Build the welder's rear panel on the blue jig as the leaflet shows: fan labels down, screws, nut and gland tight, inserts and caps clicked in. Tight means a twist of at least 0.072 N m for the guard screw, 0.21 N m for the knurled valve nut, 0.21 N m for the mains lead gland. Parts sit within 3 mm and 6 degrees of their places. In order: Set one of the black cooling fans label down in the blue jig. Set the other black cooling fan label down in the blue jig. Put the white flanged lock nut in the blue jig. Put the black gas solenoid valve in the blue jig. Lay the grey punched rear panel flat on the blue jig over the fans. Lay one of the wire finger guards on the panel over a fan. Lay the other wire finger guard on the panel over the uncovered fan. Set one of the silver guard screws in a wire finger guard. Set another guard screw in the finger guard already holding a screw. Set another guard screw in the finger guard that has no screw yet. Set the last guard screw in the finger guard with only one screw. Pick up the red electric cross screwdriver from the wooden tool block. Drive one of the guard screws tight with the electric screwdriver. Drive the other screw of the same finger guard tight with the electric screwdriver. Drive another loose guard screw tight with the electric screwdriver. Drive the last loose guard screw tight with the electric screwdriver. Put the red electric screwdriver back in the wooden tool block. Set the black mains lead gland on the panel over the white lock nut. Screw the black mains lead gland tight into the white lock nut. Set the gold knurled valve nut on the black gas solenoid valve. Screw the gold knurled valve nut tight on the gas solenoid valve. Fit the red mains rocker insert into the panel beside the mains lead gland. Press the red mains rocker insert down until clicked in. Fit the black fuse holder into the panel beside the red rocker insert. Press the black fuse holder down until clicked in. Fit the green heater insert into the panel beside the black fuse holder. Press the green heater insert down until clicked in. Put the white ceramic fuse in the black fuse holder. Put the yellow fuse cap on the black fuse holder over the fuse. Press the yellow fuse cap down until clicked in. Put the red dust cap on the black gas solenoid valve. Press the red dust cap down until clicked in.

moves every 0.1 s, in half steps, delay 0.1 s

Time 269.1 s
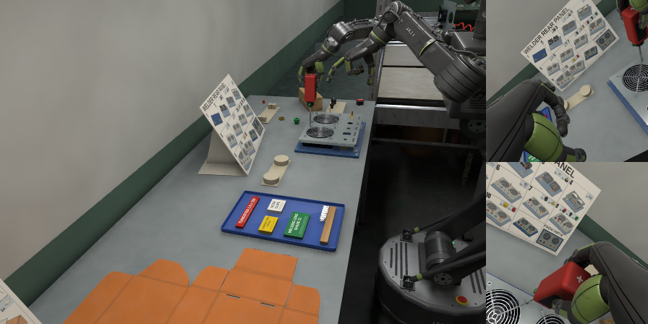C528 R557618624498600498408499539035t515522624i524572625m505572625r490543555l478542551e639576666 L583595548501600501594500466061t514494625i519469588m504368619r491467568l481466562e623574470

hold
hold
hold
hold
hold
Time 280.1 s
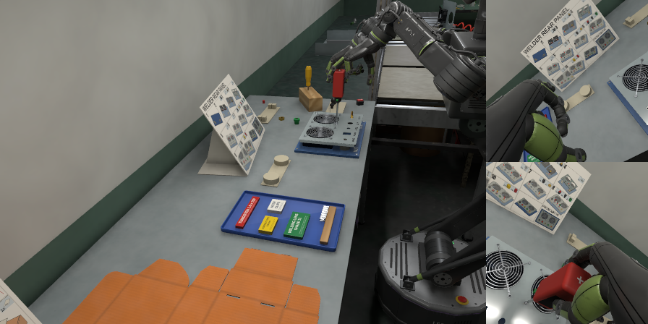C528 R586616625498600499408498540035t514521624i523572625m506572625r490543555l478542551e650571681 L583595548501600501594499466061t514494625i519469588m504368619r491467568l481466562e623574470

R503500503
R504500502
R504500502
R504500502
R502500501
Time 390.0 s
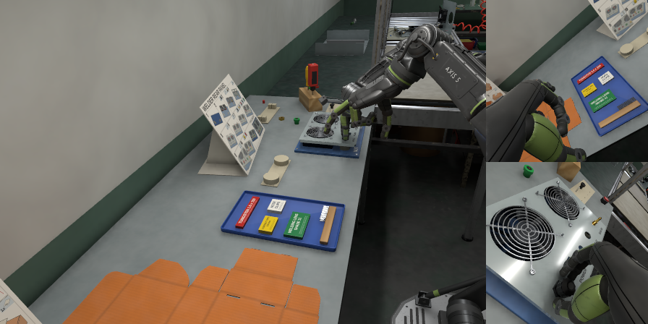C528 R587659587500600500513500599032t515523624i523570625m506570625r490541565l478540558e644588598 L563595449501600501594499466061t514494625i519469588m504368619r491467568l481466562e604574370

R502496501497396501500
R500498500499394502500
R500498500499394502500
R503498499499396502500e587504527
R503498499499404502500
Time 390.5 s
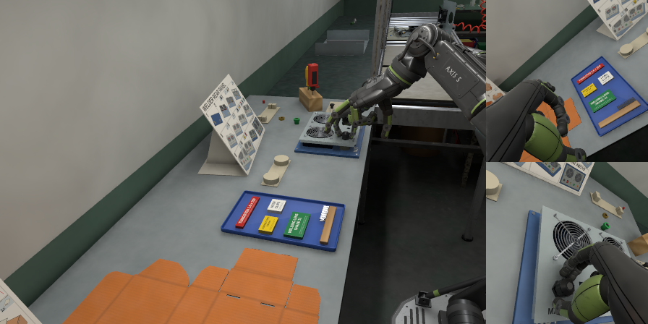C528 R587659587502600499425502566032t515523624i523570625m506570625r490540566l478540559e666587608 L564595449501600501594499466061t514494625i519469588m504368619r491467568l481466562e604574370

R502498501497410501500
R501498503497422501500
R499496502497432503500
R500498500499438502500e504494500
R501498503499440502500
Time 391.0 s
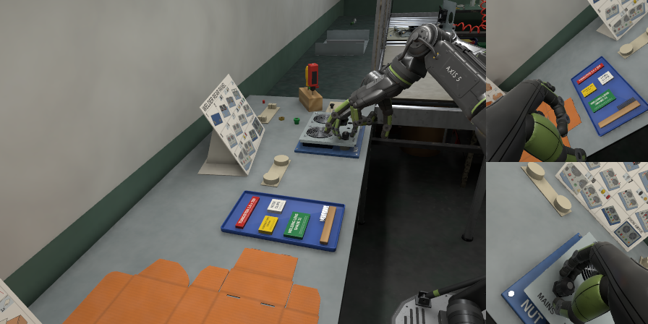C528 R587660587502600499400502497032t515523624i523570625m506570625r490540566l478540559e678587611 L564595449501600501594499466061t514494625i519469588m504368619r491467568l481466562e604574370

R499496502499440502500e497516501
R500498500499438502500e493534501
R501498498500436500500e485544500 Le499500502
R501498498500428500500e472550494
R503498499499414502500
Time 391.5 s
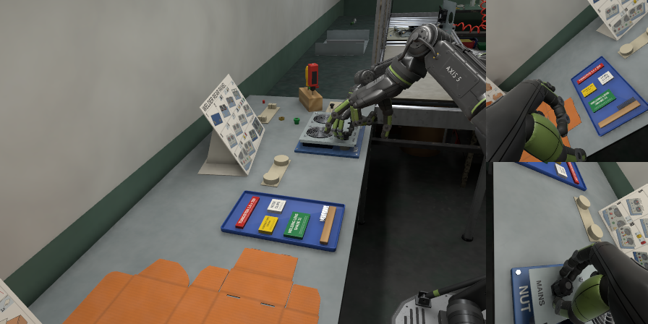C528 R587659588502600500418502443032t515523624i523570625m506570625r490540566l478540559e677593611 L564595449501600501594500466061t514494625i519469588m504368619r491467568l481466562e604574370

R502498496497424501500
R499496497499458502500
R501498498
R504498500500498500500
hold
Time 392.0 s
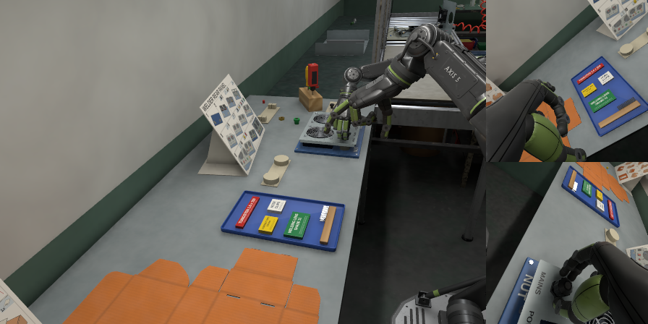C528 R587659587501600499449500414032t515523624i523570625m506570625r490540566l478540559e668598609 L563595449501600501594499466061t514494625i519469588m504368619r491467568l481466562e604574370

hold
Rt500504500i500495500m500495500
hold
R501498498t500504500i500495500m500495500
Rt500504500i500495500m500495500
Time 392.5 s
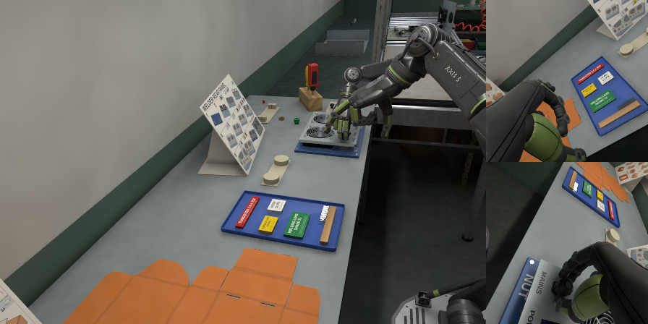C528 R587659587502600499449500414025t515526624i523566625m506566625r490540566l478540559e668599609 L563595449501600501594499466061t514494625i519469588m504368619r491467568l481466562e604574370

Rt500499500i500495500m500495500
Ri500499500m500495500
Rt500503499i500498499m500499499
Rt501511498i500495499m500498499r500500499l501500499
Rt502517496i499492498m500495498r500500497l501500497
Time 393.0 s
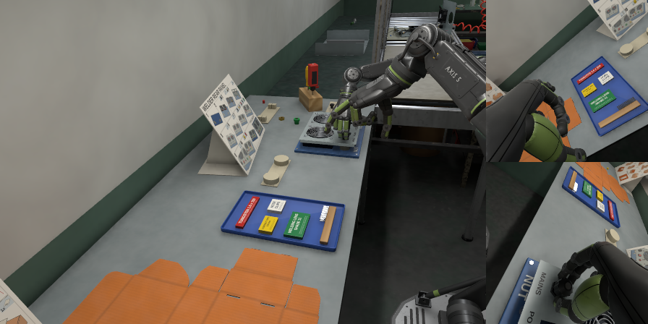C528 R587659587502600499449500414022t515526624i524563626m506562625r490540566l478540559e668599609 L564595449501600501594499466061t514494625i519469588m504368619r491467568l481466562e604574370

Rm500494498
Rt501516496i498491497m500493497r500500497
Rr500500497l500500498
R503498499502518501500t502516496l500500498
R502498501503556499500t502517495i499491497r500500497l500501498
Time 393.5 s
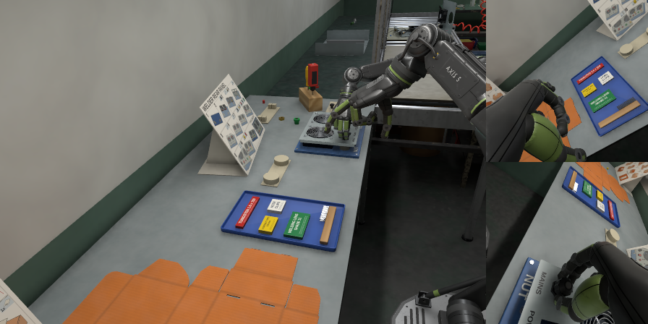C528 R587659587502600499448500415019t515528624i524563626m506562625r491540561l479540556e668599609 L564595449501600501594499466061t514494625i519469588m504368619r491467568l481466562e604574370

R502498501500582500500m499493497r500500497l501501498
R503498499500582500500t503518495i499490497l500501498
R503498499500576500500r500501498l500501498
R501498498500572500500
R502498496500570500500
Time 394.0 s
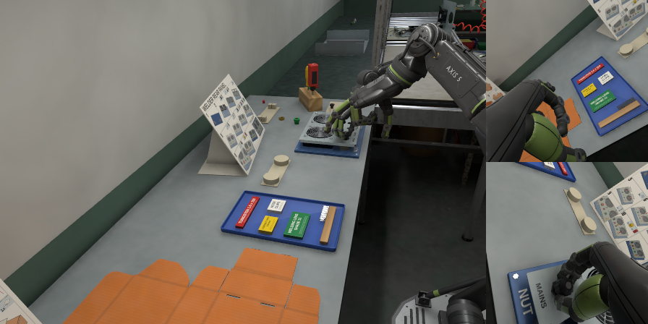C528 R587660588502600499406502467019t514528624i525562625m506562625r491540558l479541552e679596612 L564595449501600501594500466061t514494625i519469588m504368619r491467568l481466562e604574370

R502498496500568500500r499501499l500501499
R502498496500570500500
R502498496500578500500
R501498498501586498500t505518495r500502499
R501498498501594498500
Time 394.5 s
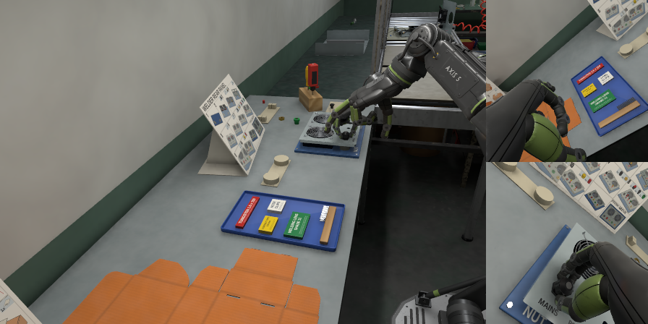C528 R587660588501600498405501533019t513528624i525562625m505562625r490541557l478542551e679595612 L564595449501600500594499466061t514494625i519469588m504368619r491467568l481466562e604574370

R501498498501602498500
R499498497501606498500
R499498497501606498500e405510468
R499498497501608498500
R499500497502608496500e412510457
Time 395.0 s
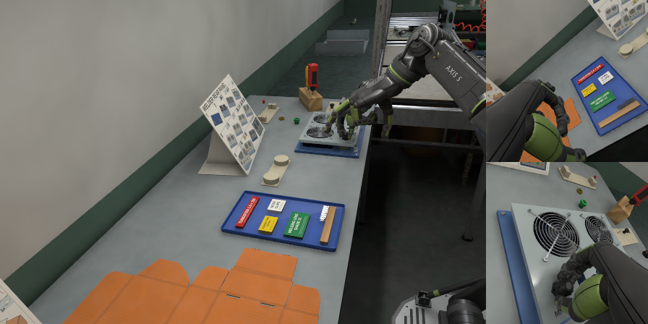C528 R587659588499600498471501596019t513528624i525562625m505562625r490543556l478542551e660599607 L564594449501600501594500466061t514494625i519469588m504368619r491467568l481466562e604574370

R501500498502608496500e417486455
R501500498502606496500t507518495i497491497e424462454
R501498498502576496500e448466465
R500498500499534497500
R500500500
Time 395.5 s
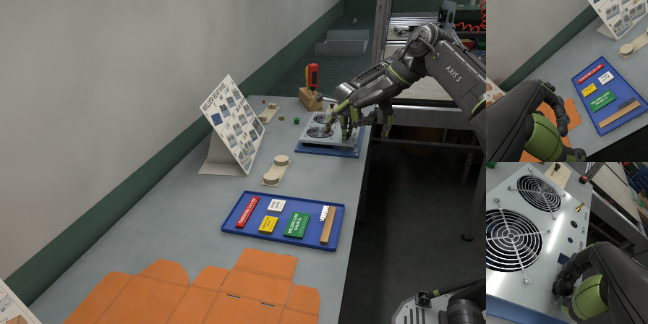C528 R587659587500600500550500587019t514528624i523563626m505562625r490543556l478542551e641595596 L563595449501600501594499466061t514494625i519469588m504368619r491467568l481466562e604574370

hold
hold
hold
hold
hold
hold
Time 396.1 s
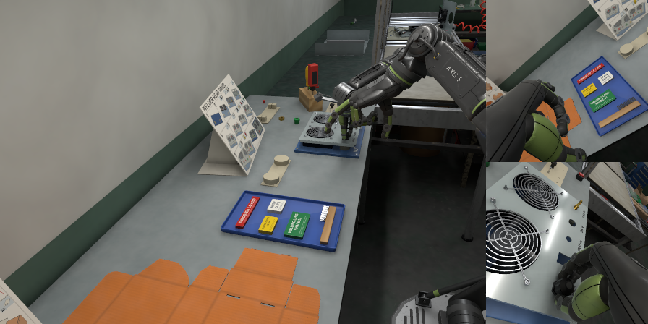C528 R588659587500600500551500586019t514528624i523563626m505562625r490543556l478542551e641594596 L564595449501600501594500466061t514494625i519469588m504368619r491467568l481466562e604574370

Rt503510498i499494499m500496499
Rt500501500i500499500m500499500e495492498
Rt500498500i500502500m500502500
Rt500496500i500504500m500504500
Rt501495500i500507500m500507500r500499502l500499501
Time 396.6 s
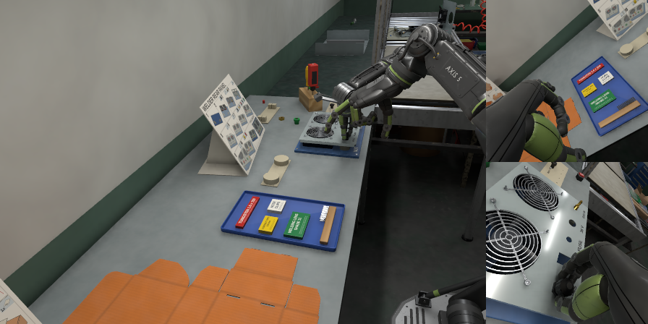C528 R587659587499600500551500586023t513526624i523564626m505564625r490543556l478542551e640593596 L564595449501600501594500466061t514494625i519469588m504368619r491467568l481466562e604574370

Rt501496500m501507500r500498504l500498503
Rt501499500m501504500r500499503l501498505
Ri500500499r500499506l500499503
Rr500499505l501498503
Rr500499505l501498503e497490497
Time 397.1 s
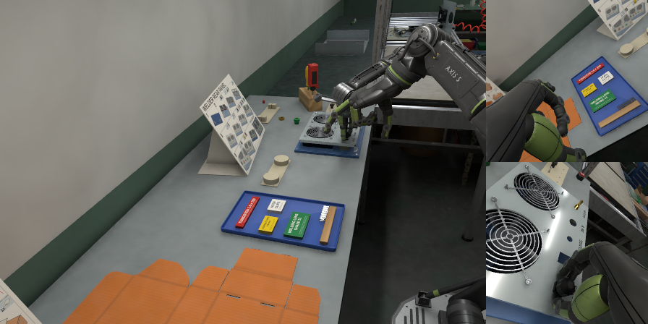C528 R587660587500600500551500586032t515523624i523570625m506571625r490541562l478540556e640593595 L564595449501600501594500466061t514494625i519469588m504368619r491467568l481466562e604574370

R502498501500480500500r500500502l501499503
R502498501500440500500r500500502
R504498500500408500500e550480534
R504496500499396502500l500500501
R503496499499396502500
